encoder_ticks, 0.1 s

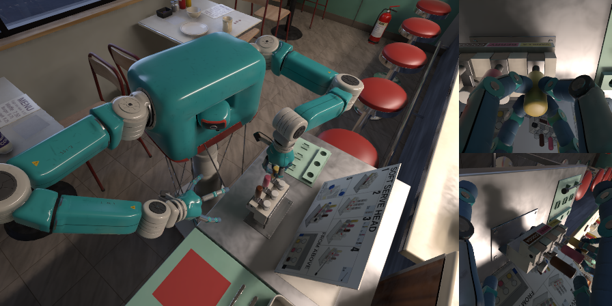R joints 76 93 -99 135 -33 30 123, 288 -195 1014, -5 81 -58, 46 54 71, 126, tips 0 -73 123, 72 0 123, 0 72 123, -72 0 123. L joints 85 28 -65 108 -91 97 -119, 360 28 1040, 2 0 -100, -83 56 -1, 14, tips 0 13 122, 13 0 122, 0 -14 122, -15 0 122. Torso joints 492. Base. Camera 578 -403 1699, -44 43 -79, 66 75 4
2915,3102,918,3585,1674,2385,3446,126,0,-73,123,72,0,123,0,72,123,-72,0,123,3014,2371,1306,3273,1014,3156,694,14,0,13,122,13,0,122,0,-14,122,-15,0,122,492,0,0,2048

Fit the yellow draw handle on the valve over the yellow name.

2923,3091,907,3599,1660,2370,3472,126,0,-73,123,72,0,123,0,72,123,-72,0,123,3015,2370,1305,3274,1012,3156,694,0,0,-7,108,-13,0,105,1,15,102,13,0,103,492,0,0,2048
